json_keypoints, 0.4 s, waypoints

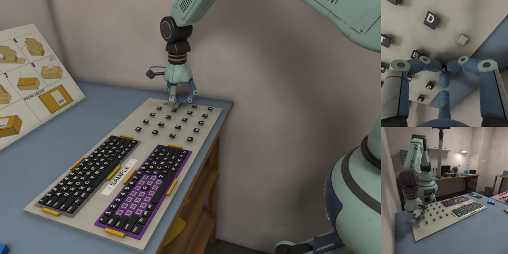R 516 -260 17, 1 0 -100, 1 -100 0, 13, tips 0 -15 133, 12 6 133, -13 7 133. Base. Camera 180 513 435, 31 -80 -52, -94 -35 -2
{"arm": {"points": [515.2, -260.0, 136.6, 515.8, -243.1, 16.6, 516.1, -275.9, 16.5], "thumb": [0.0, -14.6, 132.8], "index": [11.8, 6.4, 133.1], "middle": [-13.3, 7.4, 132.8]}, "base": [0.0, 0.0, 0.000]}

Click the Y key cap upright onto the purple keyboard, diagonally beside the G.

{"arm": {"points": [515.0, -259.6, 138.9, 515.9, -249.4, 18.9, 516.0, -269.4, 18.9], "thumb": [0.0, -11.7, 130.9], "index": [7.2, 3.8, 129.4], "middle": [-8.8, 5.2, 129.9]}, "base": [0.3, -0.2, 0.000]}
